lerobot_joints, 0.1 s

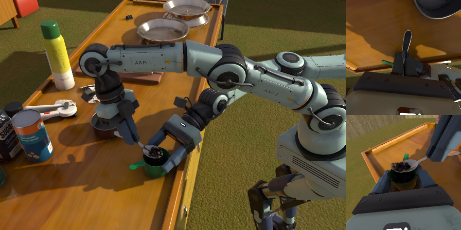R joints -51 98 65 42 109 -17 -13, 123 607 942, -10 94 -32, 99 11 0, 68. L joints 53 36 2 35 -19 105 138, 200 635 972, -32 -13 -94, 24 -97 5, 10. Torso joints 292. Camera -310 893 1531, 60 -47 -65, -61 -79 0
{"right_j1.pos": -51.3, "right_j2.pos": 98.2, "right_j3.pos": 65.5, "right_j4.pos": 41.5, "right_j5.pos": 108.6, "right_j6.pos": -17.4, "right_j7.pos": -13.2, "right_grip.pos": 73, "left_j1.pos": 53.0, "left_j2.pos": 36.4, "left_j3.pos": 2.4, "left_j4.pos": 34.6, "left_j5.pos": -18.6, "left_j6.pos": 105.4, "left_j7.pos": 138.4, "left_grip.pos": 10, "t1.pos": 291.7}

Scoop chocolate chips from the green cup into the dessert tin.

{"right_j1.pos": -51.3, "right_j2.pos": 98.2, "right_j3.pos": 65.3, "right_j4.pos": 41.6, "right_j5.pos": 108.5, "right_j6.pos": -17.3, "right_j7.pos": -13.1, "right_grip.pos": 70, "left_j1.pos": 53.7, "left_j2.pos": 34.2, "left_j3.pos": 2.9, "left_j4.pos": 38.1, "left_j5.pos": -17.6, "left_j6.pos": 102.8, "left_j7.pos": 138.8, "left_grip.pos": 8, "t1.pos": 291.7}
